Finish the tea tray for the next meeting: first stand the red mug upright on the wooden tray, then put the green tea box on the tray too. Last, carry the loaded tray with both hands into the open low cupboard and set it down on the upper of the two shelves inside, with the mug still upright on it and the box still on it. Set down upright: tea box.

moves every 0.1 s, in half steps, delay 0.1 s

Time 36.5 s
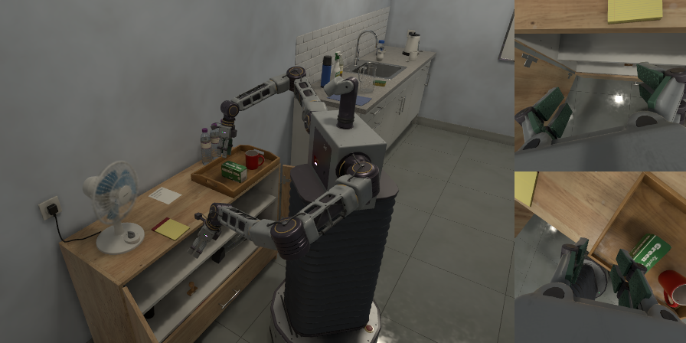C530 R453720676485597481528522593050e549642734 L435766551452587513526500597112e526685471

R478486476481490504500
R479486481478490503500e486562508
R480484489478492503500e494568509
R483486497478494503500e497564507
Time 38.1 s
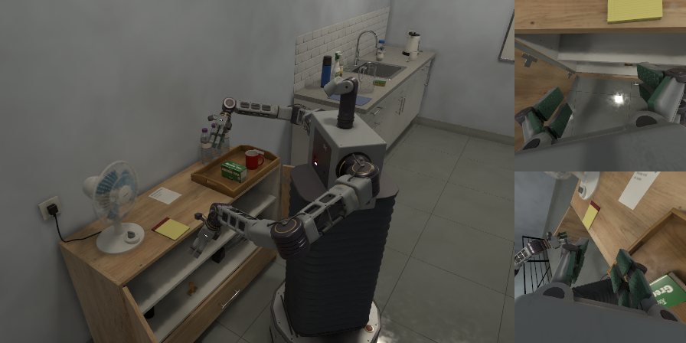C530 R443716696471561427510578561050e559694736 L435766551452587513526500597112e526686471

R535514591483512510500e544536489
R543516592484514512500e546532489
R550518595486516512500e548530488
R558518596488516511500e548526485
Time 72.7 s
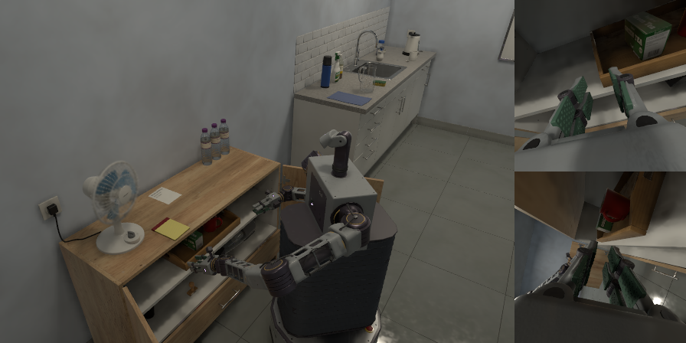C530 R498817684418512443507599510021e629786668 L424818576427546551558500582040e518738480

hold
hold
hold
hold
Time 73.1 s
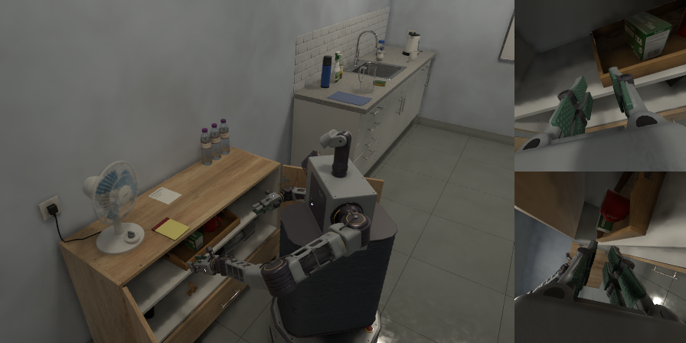C530 R498817684418512443507599510021e629786668 L424818576427546551558500582040e518738480

done
